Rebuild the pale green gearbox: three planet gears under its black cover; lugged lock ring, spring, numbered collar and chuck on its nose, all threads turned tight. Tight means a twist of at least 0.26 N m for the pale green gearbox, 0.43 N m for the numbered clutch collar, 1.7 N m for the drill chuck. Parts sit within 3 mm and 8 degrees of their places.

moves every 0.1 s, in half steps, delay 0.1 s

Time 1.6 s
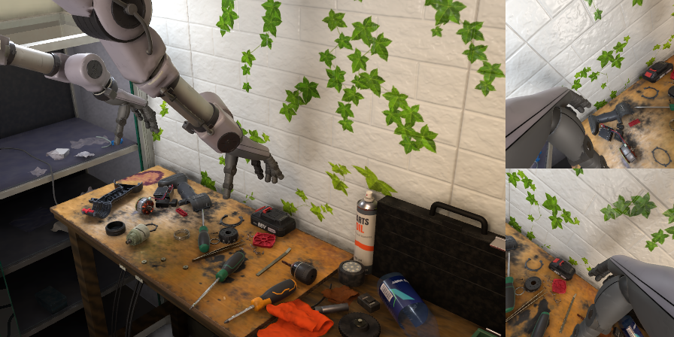C525 R494635518500600500570500572096t515488623i526605624m505606625r484606622l460602603e450528452 L420630585501600500430500429096t515512623i526395624m505394625r484394622l460398603e346543525

hold
B496498500
B485494500
B471488500
B458482500
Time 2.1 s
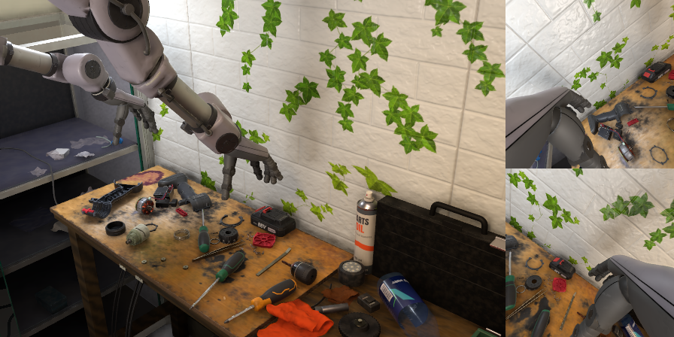C525 R493635515500600500570500572096t515488623i526605624m505606625r484606622l460602603e450528450 L419629582501600500430500429096t515512623i526395624m505394625r484394622l460398603e345543523

B451478500
B449477500
B451479500
B460483500
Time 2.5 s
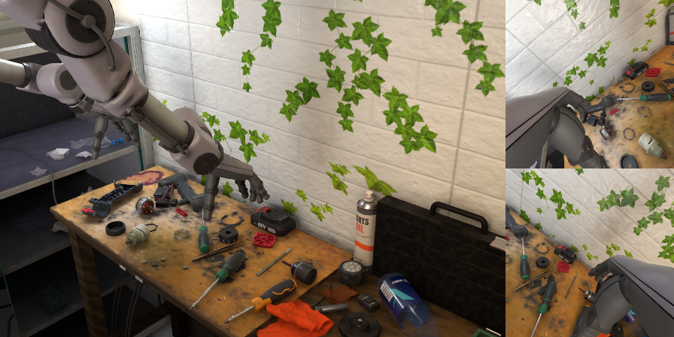C525 R485635492500600500570500572096t515488623i526605624m505606625r484606622l460602603e442528429 L411630559501600499430500429096t515512623i526395624m505394625r484394622l460398603e338543503

B471488500
B486494500
hold
hold
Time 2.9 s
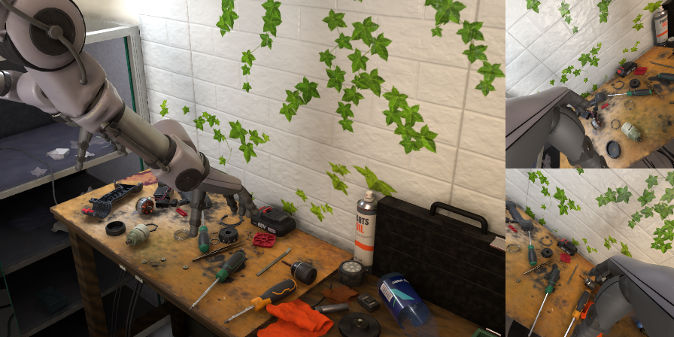C525 R480635481500600500570500572096t515488623i526605624m505606625r484606622l460602603e437529416 L406630548501600500430500429096t515512623i526395624m505394625r484394622l460398603e332543489

hold
hold
hold
hold
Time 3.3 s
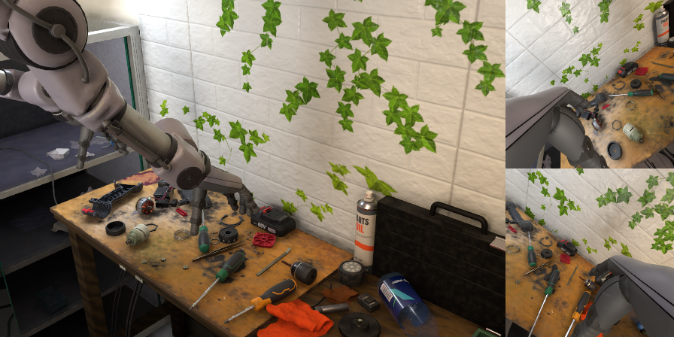C525 R481635482500600500570500572096t515488623i526605624m505606625r484606622l460602603e437528416 L407630549501600500430500429096t515512623i526395624m505394625r484394622l460398603e333543490

hold
L503498500
L508494501500502497500
L517488498502502493500
L523482499501502489500
L530476498502504485500
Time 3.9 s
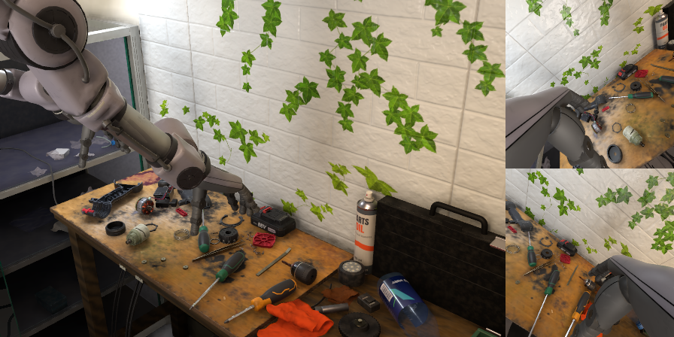C525 R481635482500600500570500572096t515488623i526605624m505606625r484606622l460602603e437528416 L409628549503600500429502429096t515512623i526395624m505394625r484394622l460398603e333543489

L534470502504504483500
L537466502505504482500
L541458507508502479500
L539454511509500476500
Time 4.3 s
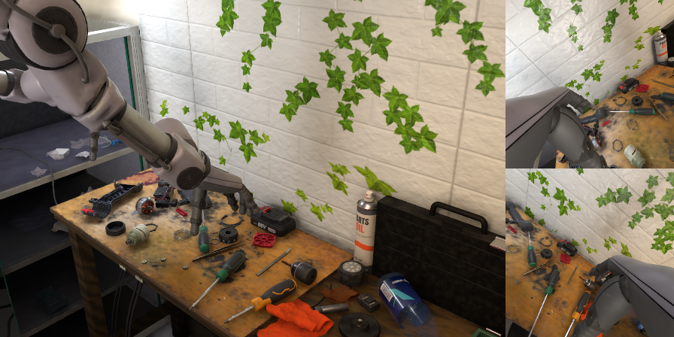C525 R481635482500600500570500572096t515488623i526605624m505606625r484606622l460602603e437528416 L416622550515599502428512431096t515512623i526395624m505394625r484394622l460398603e334543488

L537450515509498476500
L533446522511494477500
L525446526511492477500
L515448529511488479500
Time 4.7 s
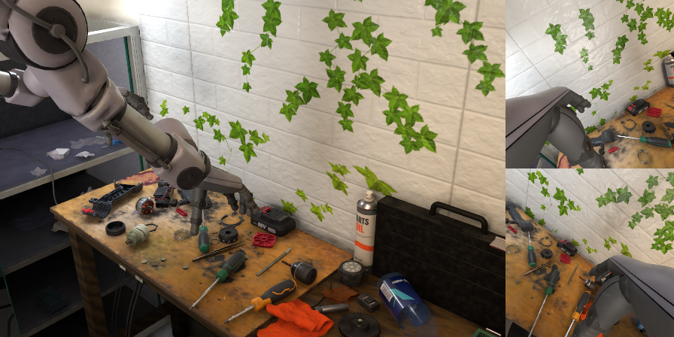C525 R481635482500600500570500572096t515488623i526605624m505606625r484606622l460602603e437528416 L425611553531594510433530432096t515512623i526395624m505394625r484394622l460398603e335543486

L506452534511484482500
L499458538510480484500e511502485
L488470537507478486500e514504480
L476482537503474492500e514504480
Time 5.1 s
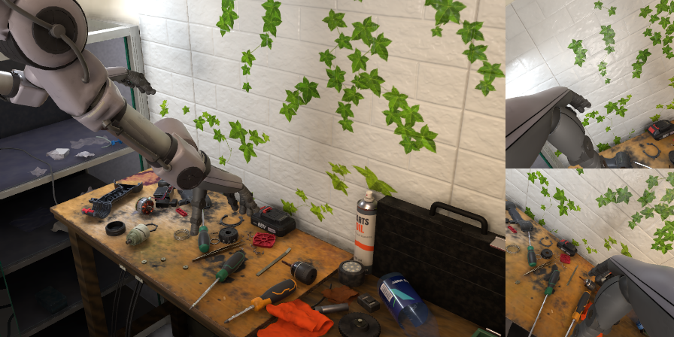C525 R481635482500600500570500572096t515488623i526605624m505606625r484606622l460602603e437528416 L427601561542588521446543428096t515512623i526395624m505394625r484394622l460398603e336544484

L468496533500474497500e514502480
L463508524494474502500e514502480
L459520517490476506500e513502481
L458522513487476509500
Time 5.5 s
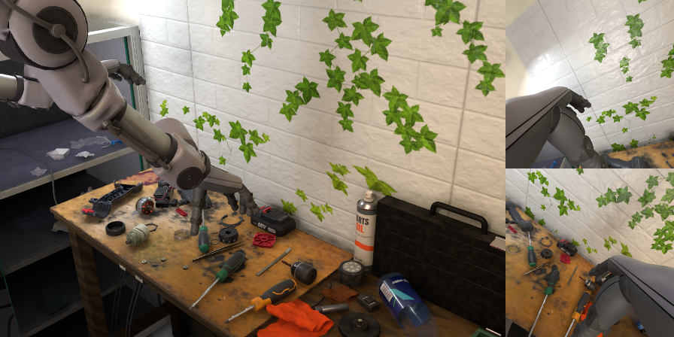C525 R481635482500600500570500572096t515488623i526605624m505606625r484606622l460602603e437528416 L421599569540587529462544419096t515512623i526395624m505394625r484394622l460398603e339545481

L457514514488476513500
L459498517486480517500
L466478516484486522500
L475458511484494524500
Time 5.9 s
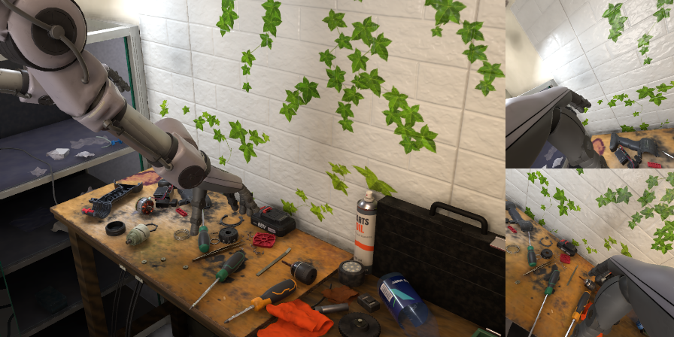C525 R481635482500600500570500572096t515488623i526605624m505606625r484606622l460602603e437529416 L411602572528593525473532409096t515512623i526395624m505394625r484394622l460398603e341545478

L483442505483502523500
L490426498483510520500
L493414492486516517500
L497410487489522515500
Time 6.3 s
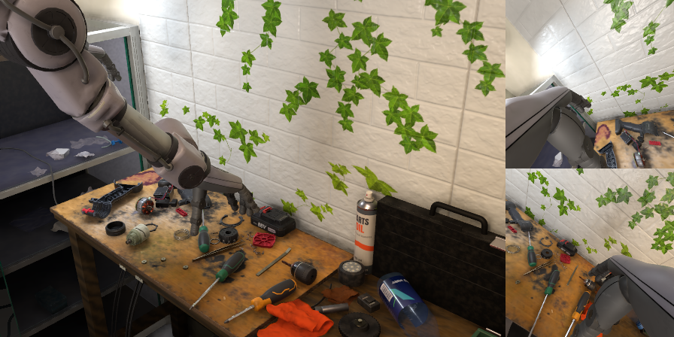C525 R481635482500600500570500572096t515488623i526605624m505606625r484606622l460602603e437529416 L406591572513598513468516407096t515512623i526395624m505394625r484394622l460398603e343544479

L497412484491524514500
L497418479492526512500
L497424476494528511500
L496434474495526507500
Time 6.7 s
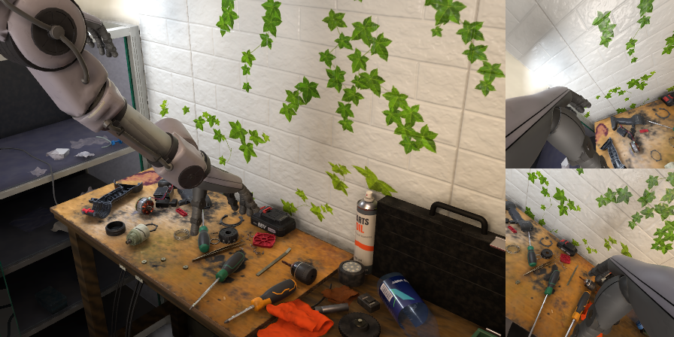C525 R481635482500600500570500572096t515488623i526605624m505606625r484606622l460602603e437529416 L406573568505600504451506413096t515512623i526395624m505394625r484394622l460398603e344542481

L495442476497524505500
L494454478497522505500
L497464484498518504500
L498474489498512501500
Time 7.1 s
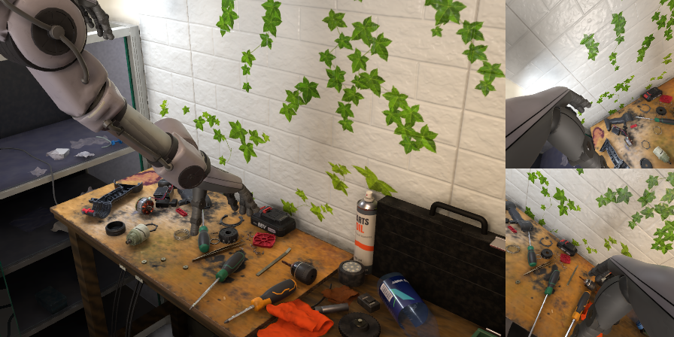C525 R481635482500600500570500572096t515488623i526605624m505606625r484606622l460602603e437529416 L405561562501600500435501424096t515512623i526395624m505394625r484394622l460398603e345541482

L499484493498508501500
hold
L498498501500500500500
hold
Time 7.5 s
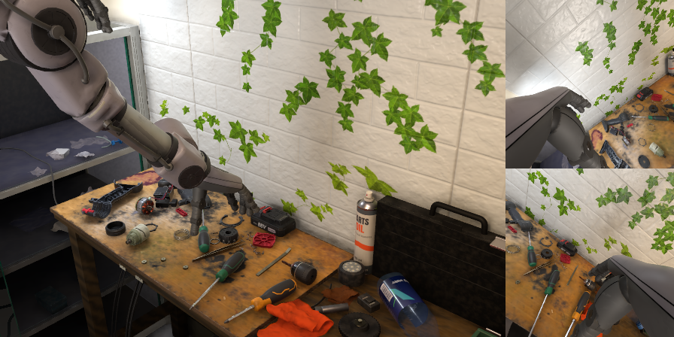C525 R481635482500600500570500572096t515488623i526605624m505606625r484606622l460602603e437529416 L405557560500600500430500429096t515512623i526395624m505394625r484394622l460398603e346541483

hold
hold
hold
R503498503
R507494505504502499500
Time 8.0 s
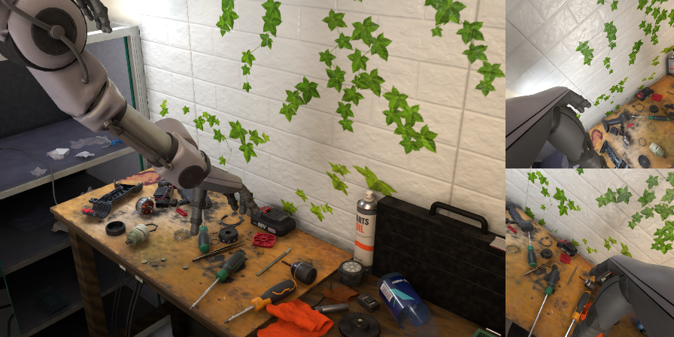C525 R481635482500600500570500572096t515488623i526605624m505606625r484606622l460602603e437529416 L404557560500600500430500428096t515512623i526395624m505394625r484394622l460398603e345541483

R512490508506504498500
R515486508506506498500
R523480514509508498500
R525478513510510496500
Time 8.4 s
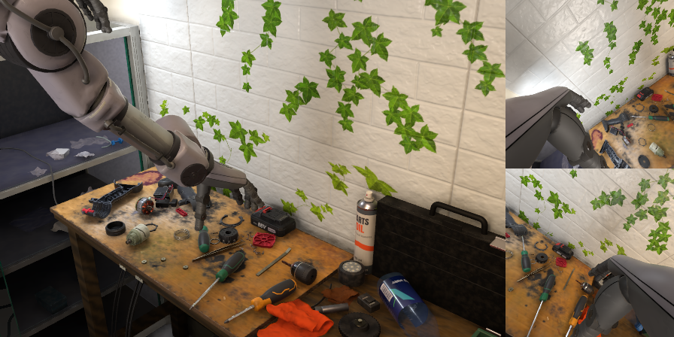C525 R484632484501600504572496569096t515488623i526605624m505606625r484606622l460602603e437529415 L404557560500600500430500428096t515512623i526395624m505394625r484394622l460398603e345541483

R529476512511512498500
R536470514513512497500e497502503
R540468510513514494500
R539470505513516494500
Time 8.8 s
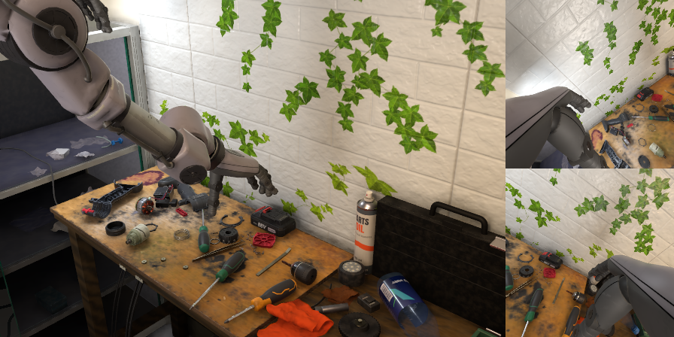C525 R491627488504599513578488562096t515488623i526605624m505606625r484606622l460602603e437529416 L404557560500600500430500428096t515512623i526395624m505394625r484394622l460398603e345541483

R548464503514520495500e497504497
R551464501514522495500e496504498
R550466493513522494500e496504498
R555464487513526497500e496504495
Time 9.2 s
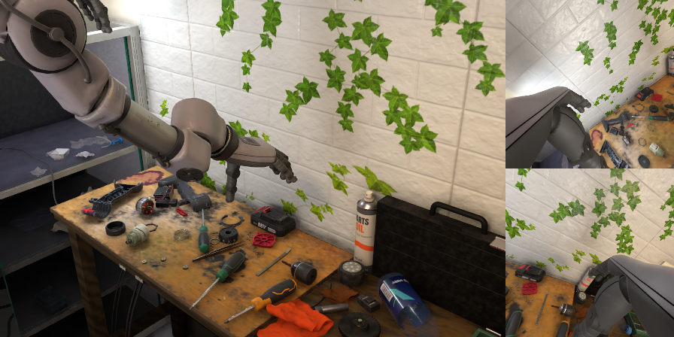C525 R501619488511597522585480548096t515488623i526605624m505606625r484606622l460602603e437529415 L404557560500600500430500428096t515512623i526395624m505394625r484394622l460398603e345541483

R554466479511528498500
R551470474511528498500
R550476467511530501500
R546482462510532505500
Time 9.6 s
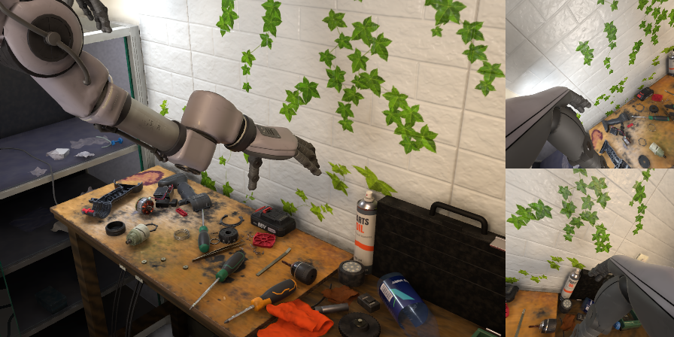C525 R513612484517594529593475527096t515488623i526605624m505606625r484606622l460602603e436530415 L404557560500600500430500428096t515512623i526395624m505394625r484394622l460398603e345541483

R541486456509532508500
R533494453508532512500
R522506452505530514500
R516510454506528519500
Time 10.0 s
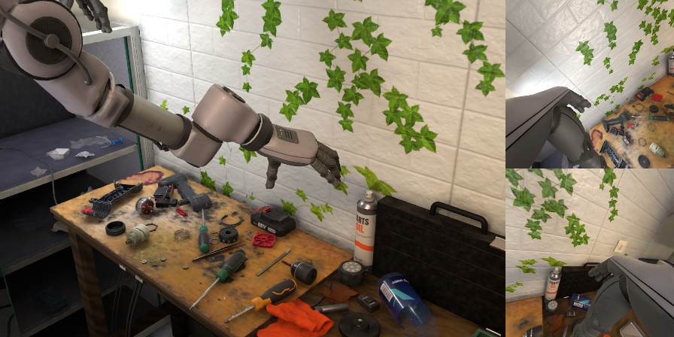C525 R522610474516594531598482503096t515488623i526605624m505606625r484606622l460602603e435531414 L404557560500600500430500428096t515512623i526395624m505394625r484394622l460398603e345541483

R509514455506526522500
R498518459507526526500
R491518468507522529500
R483518478506518532500
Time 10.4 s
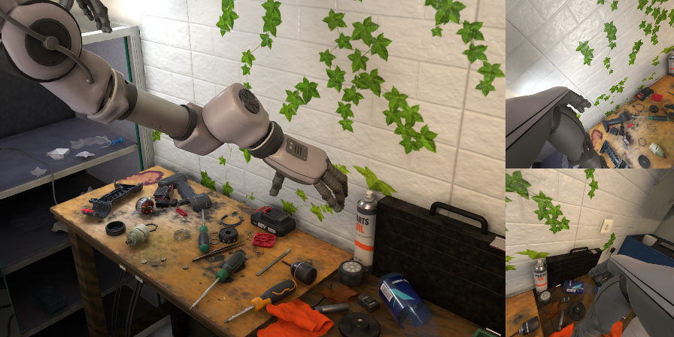C525 R523613465506594534599500483096t515488623i526605624m505606625r484606622l460602603e435531413 L404557560500600500430500428096t515512623i526395624m505394625r484394622l460398603e345541483

R479514489509514535500
R473508502512508538500
R466500516513502539500
R460490530517496541500
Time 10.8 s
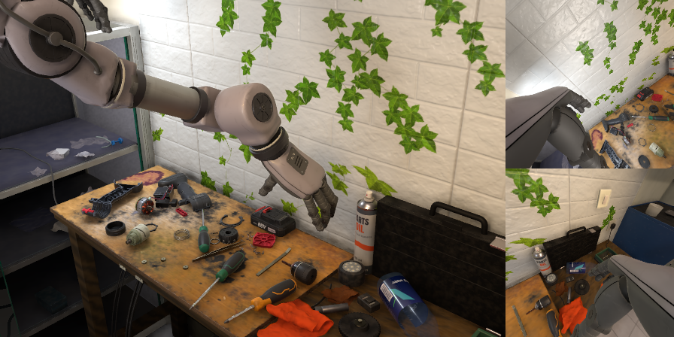C525 R517616464484590541593527476096t515488623i526605624m505606625r484606622l460602603e437530413 L404557560500600500430500428096t515512623i526395624m505394625r484394622l460398603e345541483

R456478541521490540500
R453466552526484539500
R449452560530478537500
R450440565533474532500
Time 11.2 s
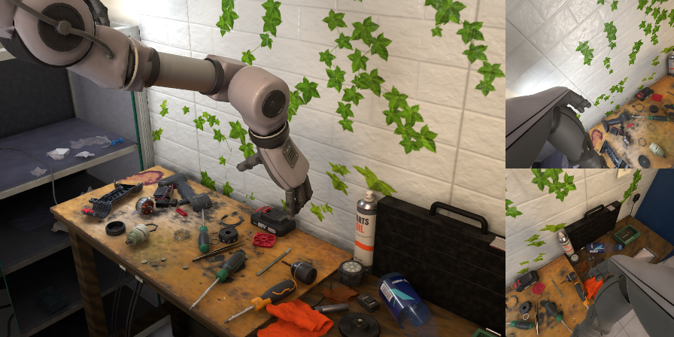C525 R505610474456574552583555491096t515488623i526605624m505606625r484606622l460602603e440528414 L404557560500600500430500428096t515512623i526395624m505394625r484394622l460398603e345541483

R450428568538470528500
R449418566541468525500
R452408563544468523500
R454402556544466517500
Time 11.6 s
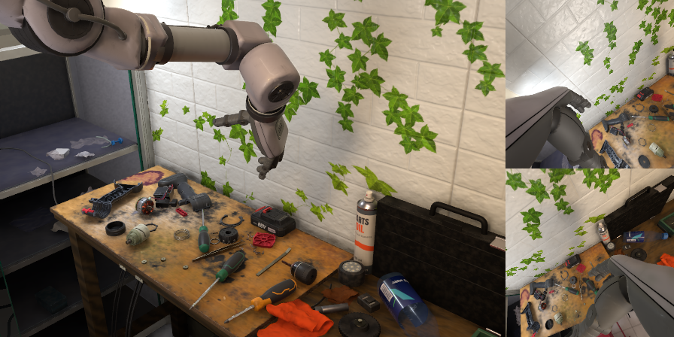C525 R493593489431546556568568527096t515488623i526605624m505606625r484606622l460602603e443524414 L404557560500600500430500428096t515512623i526395624m505394625r484394622l460398603e345541483

R457400548546468513500
R460400540546470510500
R463400530545470509500
R467404523542472506500
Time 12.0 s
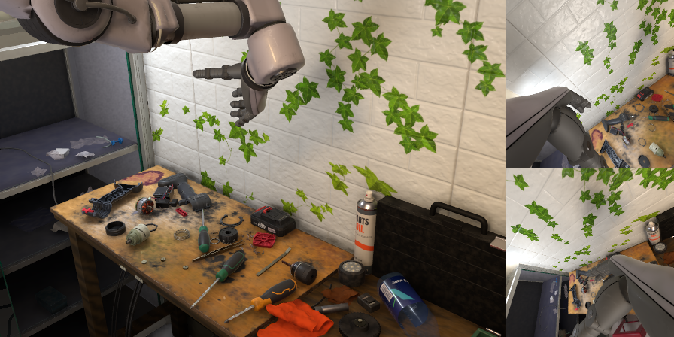C525 R483570498415522549551558563096t515488623i526605624m505606625r484606622l460602603e446522414 L404557560500600500430500428096t515512623i526395624m505394625r484394622l460398603e345541483

R472408517542476503500
R475416511540478503500
R478426506535480501500
R481430503531484499500
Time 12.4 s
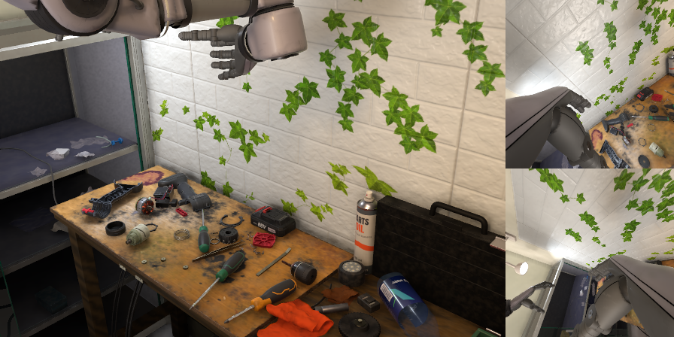C525 R476550501407507536536537586096t515488623i526605624m505606625r484606622l460602603e448519415 L404557560500600500430500428096t515512623i526395624m505394625r484394622l460398603e345541483

R483444499527486500500
R487456498524488500500
R492460499518492500500
R493472498513494499500
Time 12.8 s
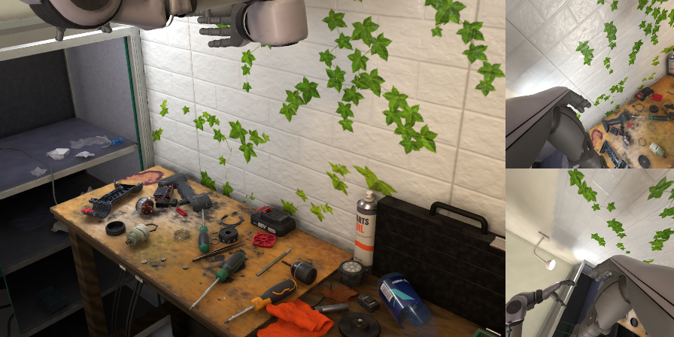C525 R473538501404501528528518594096t515488623i526605624m505606625r484606622l460602603e450517415 L404557560500600500430500428096t515512623i526395624m505394625r484394622l460398603e345541483

R495484497508496501500
hold
hold
hold
hold
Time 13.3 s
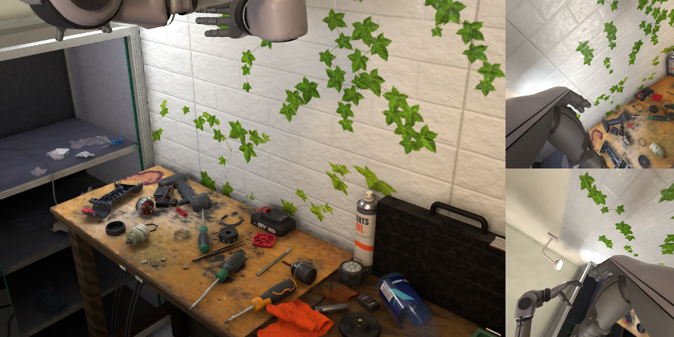C525 R472535500403500526526513596096t515488623i526605624m505606625r484606622l460602603e450517415 L404557560500600500430500428096t515512623i526395624m505394625r484394622l460398603e345541483

hold
R500504500 L500504500
R500510500e501508502 L500510500e502510499
R500516500e501518502 L500518500e502520499
R498524501e500526500 L500522500e502526499
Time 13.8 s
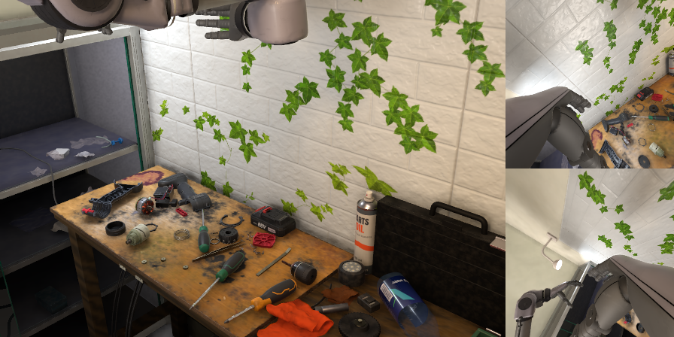C525 R472537500403500526526514596096t515488623i526605624m505606625r484606622l460602603e450517415 L404559560500600500430500428096t515512623i526395624m505394625r484394622l460398603e345542483

R500528500e500530500 L500526500e500530500
R500534500e500536500 L500534500e500536500
R500542500e501536502 L499542498e499540498
R500548500e503534503 L500548500e497542497
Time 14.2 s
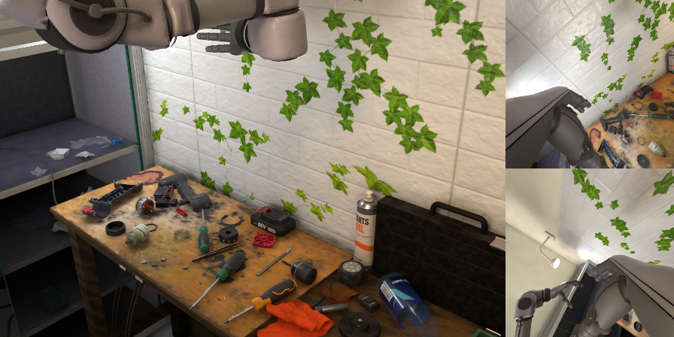C525 R472544500403500526526514596096t515488623i526605624m505606625r484606622l460602603e450524415 L404566560500600500430500428096t515512623i526395624m505394625r484394622l460398603e345548483

R500548500e504532505 L500550500e497542497
R500544500e503536503 L500544500e499542498
R500540500e501538502 L500540500e500540500
R500540500e501538502 L500538500e500540500
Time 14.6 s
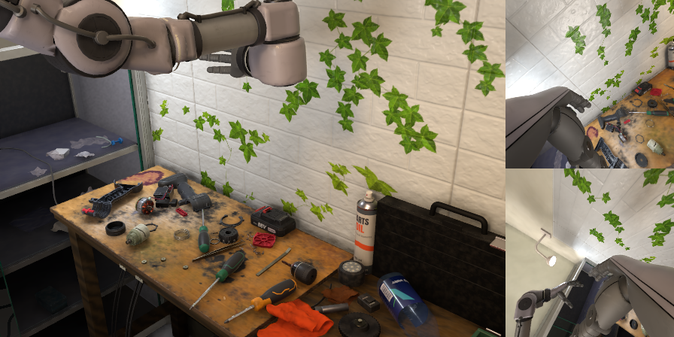C525 R472554500403500526525514596096t515488623i526605624m505606625r484606622l460602603e451531416 L404576560500600500430500428096t515512623i526395624m505394625r484394622l460398603e345557482

R500536500e500540500 L500536500e500538500
R500538500e500540500 L500538500e500540500
R500540500e501538502 L500540500e500540500
R500538500e501538502 L500538500e500540500
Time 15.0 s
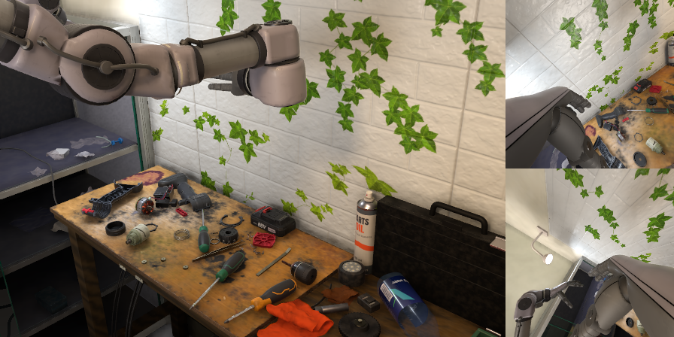C525 R472562500403500526526514596096t515488623i526605624m505606625r484606622l460602603e450540415 L404584560500600500430500428096t515512623i526395624m505394625r484394622l460398603e345566482

R500538500e500542500 L500538500e500540500
R500542500e500540500 L500540500e500542500
R500540500e500540500 L500540500e500540500
R500538500e500538500 L500540500e500540500
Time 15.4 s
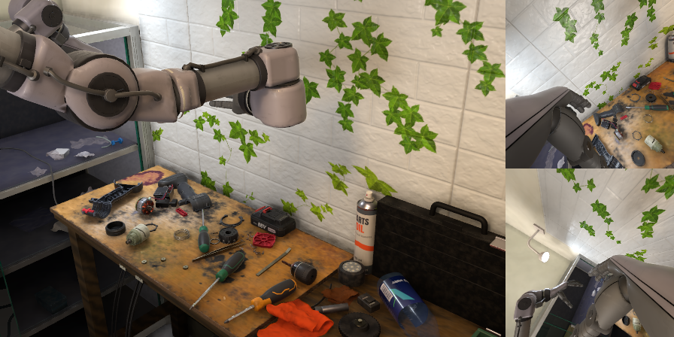C525 R472571500403500526526514596096t515488623i526605624m505606625r484606622l460602603e451548416 L404593560500600500430500428096t515512623i526395624m505394625r484394622l460398603e345574482

R500540500e500540500 L500540500e500540500
R500540500e500540500 L500538500e500540500
R500538500e500540500 L500538500e500540500
R500538500e500540500 L500540500e500540500
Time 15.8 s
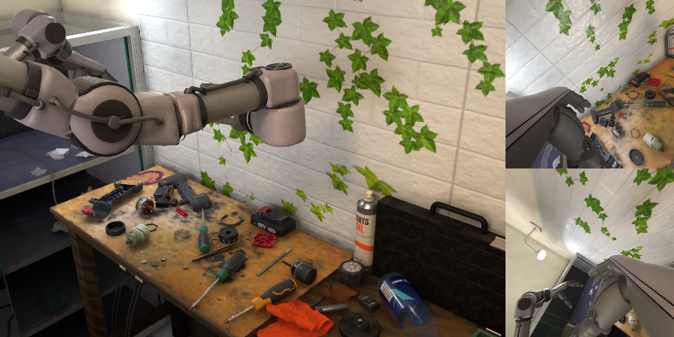C525 R472579501403500526526514596096t515488623i526605624m505606625r484606622l460602603e451557416 L404601560500600500430500428096t515512623i526395624m505394625r484394622l460398603e345583482

R500538500e501538502 L500540500e500540500
R500540500e500538500 L500538500e500540500
R500540500e500540500 L500538500e500540500
R500540500e500540500 L500540500e500540500
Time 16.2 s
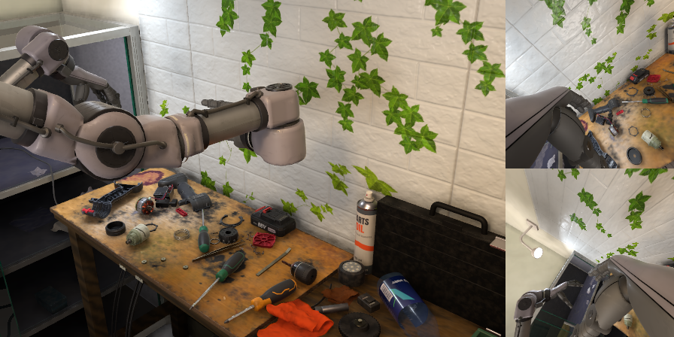C525 R472588501403500526526514596096t515488623i526605624m505606625r484606622l460602603e451565416 L404610560500600500430500428096t515512623i526395624m505394625r484394622l460398603e345591482

R500538500e500540500 L500540500e500540500
R500538500e500540500 L500540500e500540500
R500538500e500538500 L500538500e500540500
R500538500e500538500 L500536500e500538500
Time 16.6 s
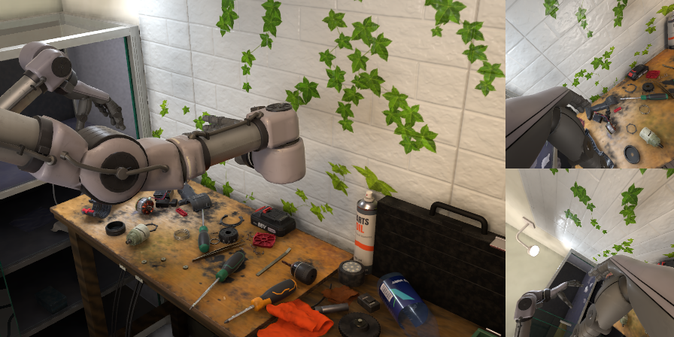C525 R472596501403500526526514596096t515488623i526605624m505606625r484606622l460602603e450574416 L404619560500600500430500428096t515512623i526395624m505394625r484394622l460398603e345600482

R500538500e500540500 L500538500e500540500
R500538500e500540500 L500538500e500540500
R500540500e501538502 L500540500e500540500
R500538500e500540500 L500538500e500540500
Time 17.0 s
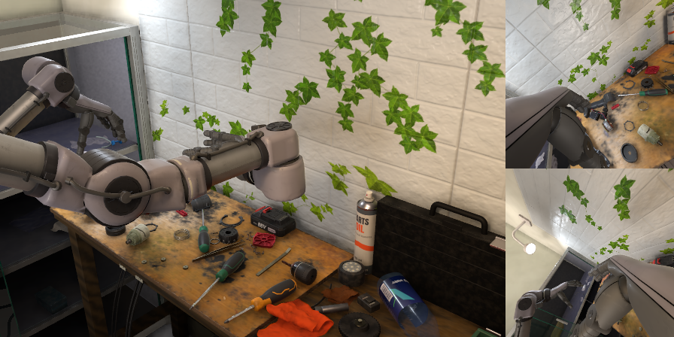C525 R472605501403500526526514596096t515488623i526605624m505606625r484606622l460602603e450583415 L404627560500600500430500428096t515512623i526395624m505394625r484394622l460398603e345608482

R500540500e500542500 L500538500e500540500
R500540500e500540500 L500538500e500540500
R500542500e500540500 L500540500e500542500
R500540500e500538500 L500540500e500540500
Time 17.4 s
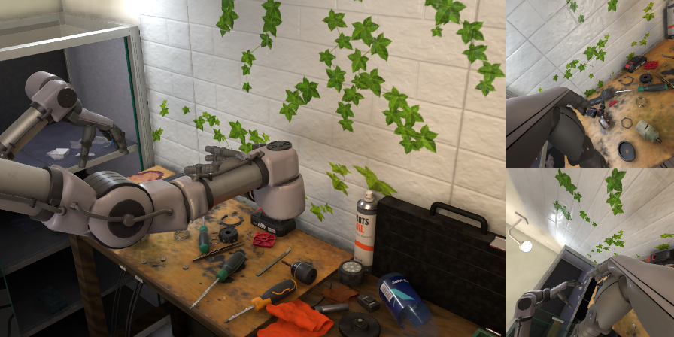C525 R472614501403500526526514596096t515488623i526605624m505606625r484606622l460602603e450591415 L404635560500600500430500428096t515512623i526395624m505394625r484394622l460398603e345617482

R500542500e501540502 L501544502e500542500
R500540500e500540500 L500542500e500542500
R500540500e500542500 L500540500e500542500
R500538500e500542500 L500538500e500540500
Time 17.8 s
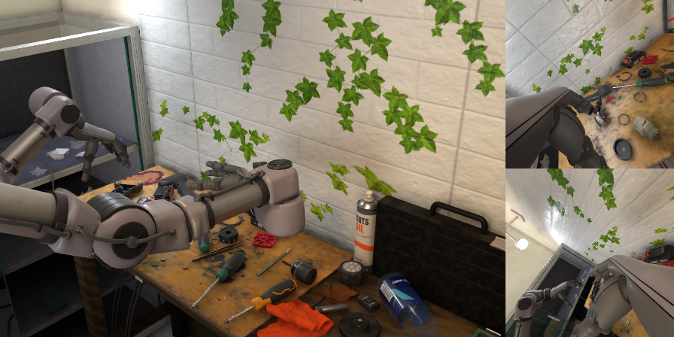C525 R472622501403500526526514596096t515488623i526605624m505606625r484606622l460602603e451600416 L404644560500600500430500428096t515512623i526395624m505394625r484394622l460398603e345626482

R500540500e500542500 L500540500e500542500
R500538500e500542500 L500538500e500540500
R500536500e499544498 L500534500e501540502
R500528500e497546497 L500528500e504538502
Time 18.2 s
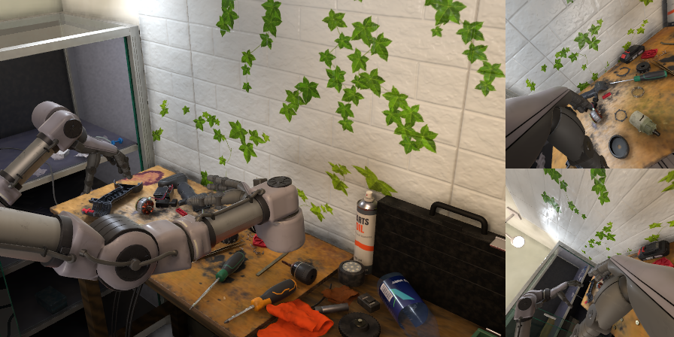C525 R472631501403500526526514596096t515488623i526605624m505606625r484606622l460602603e450609415 L404653560500600500430500428096t515512623i526395624m505394625r484394622l460398603e345635483

R500522500e497534497 L500520500e501528502
R500514500e500518500 L500514500e500516500
R500506500e500506500 Le500506500
hold
